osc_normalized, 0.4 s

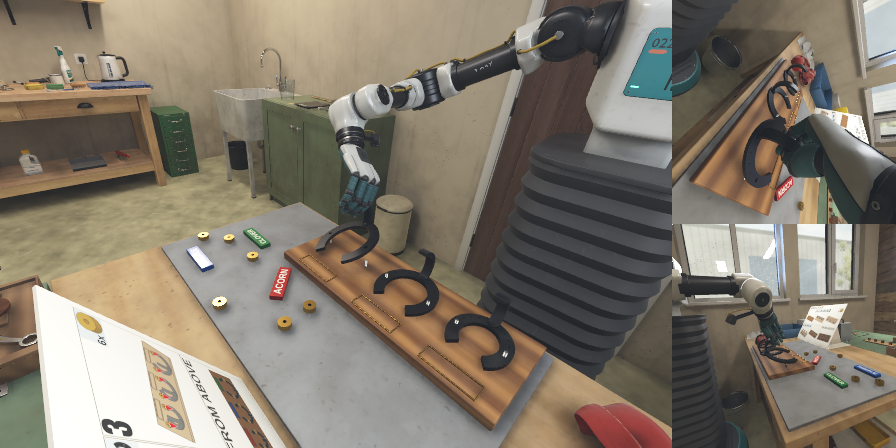R 424 -394 121, 42 -4 -91, 10 99 1, 0, tips 15 56 118, 22 56 123, 4 48 122, -13 52 122, -28 54 109. Base. Camera 910 15 447, -64 -59 -50, -70 71 5

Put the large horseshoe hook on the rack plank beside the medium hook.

[-0.014, -0.001, -0.037, -0.004, 0.003, -0.019, 1.00, 0.000, 0.000, 0.000, 0.000, 0.000, 0.000, -0.001, -0.005, -0.007, 0.000, 0.000, 0.000, 0.000, 0.000, 0.000, 0.000, 0.000, 0.000]
